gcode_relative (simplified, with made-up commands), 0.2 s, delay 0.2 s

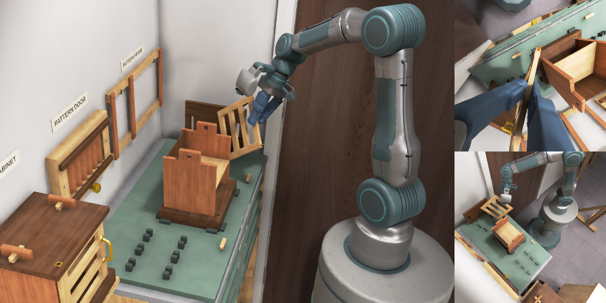R 516 -89 239, 26 28 -92, 26 90 35, 8. Base. Camera -259 1067 967, 51 -68 -52, -78 -62 5

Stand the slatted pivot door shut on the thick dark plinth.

G91 G1 X-14.4 Y15.9 Z6.9 A1.6 B6.6 C-4.5 S0.0
